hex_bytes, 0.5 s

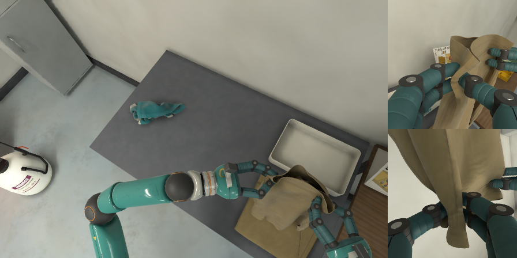R 242 648 66, -30 16 94, -95 -17 -27, 0, tips 0 -10 143, 12 6 146, -12 8 147. L 131 649 135, 98 15 13, 15 -18 -97, 0, tips 0 12 145, 12 1 145, -12 -1 146. Base. Camera 1170, -9 92 39, 99 10 0

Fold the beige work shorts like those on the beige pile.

7A465C8E28A580C7FEFFF8008008008008008008008008008576D197489C7F77E8FFF800800800800800800800800800800800800
